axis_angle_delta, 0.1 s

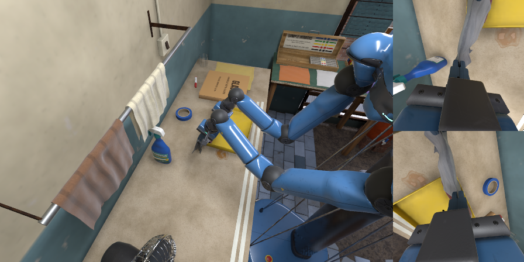R 576 -265 1024, 44 -1 -90, 85 -32 42, 3. L 613 -138 1024, 39 -18 -90, -87 24 -42, 4. Base. Camera 456 525 1845, 18 -64 -75, -97 -25 -1

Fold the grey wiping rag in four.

right position: 0.6 -3.3 0.0; rotation: -0.16 -0.25 0.95 3.7; gripper: 0.0
left position: -0.2 -3.1 0.1; rotation: 0.00 -0.23 0.97 4.1; gripper: 0.4
base: 0.0 0.0 0.0
